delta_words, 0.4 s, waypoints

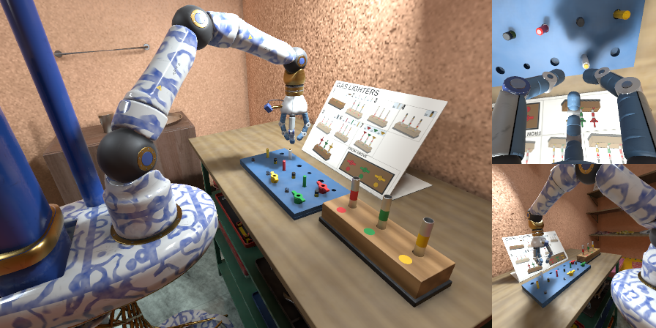R 143 338 849, 0 100 0, 28 0 96, 27, tips 0 -22 147, 19 10 147, -19 11 147. Base. Camera 456, -3 45 89, 100 6 0

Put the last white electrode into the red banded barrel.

R left 6 down 22 away 20 tipaway 0 close 1t500500500i500500500m500500500 B500500500
